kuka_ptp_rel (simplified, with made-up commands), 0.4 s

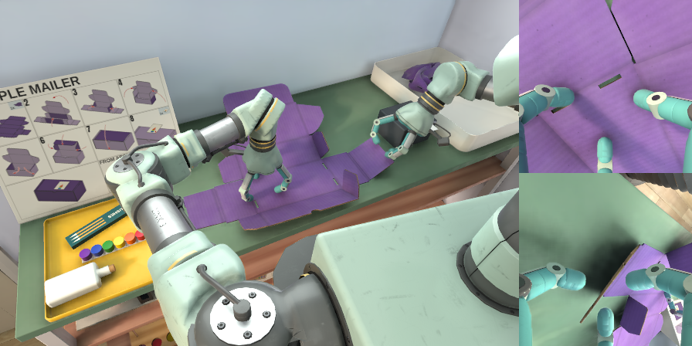R joints 78 57 -86 87 -89 83 82, 510 -271 44, -2 55 -83, -9 83 55, 45, tips 0 -31 133, 27 15 132, -26 15 133. L joints 74 23 -79 97 -145 118 37, 494 77 12, 1 0 -100, 100 10 1, 68, tips 0 41 141, 39 -22 141, -35 -21 141. Torso joints 315. Base. Camera -54 230 665, 67 -18 -73, -26 -97 0

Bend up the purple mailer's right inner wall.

R: PTP_REL {A1 -2.60, A2 -1.27, A3 1.59, A4 1.62, A5 2.35, A6 -3.65, A7 2.30}
R: GRIP(45.6)
L: GRIP(53.4)
